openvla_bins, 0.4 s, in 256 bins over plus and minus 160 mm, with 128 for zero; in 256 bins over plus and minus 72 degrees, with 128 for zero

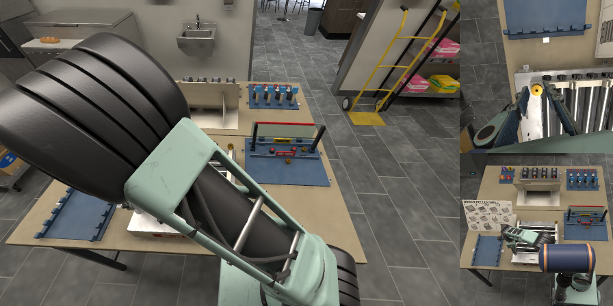R -327 151 606, 0 65 76, -16 -75 64, 38. Base. Head 3 50. Camera 715, 0 -65 -76

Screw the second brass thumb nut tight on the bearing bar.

128 128 128 128 70 60 70 128 128 128 128 128
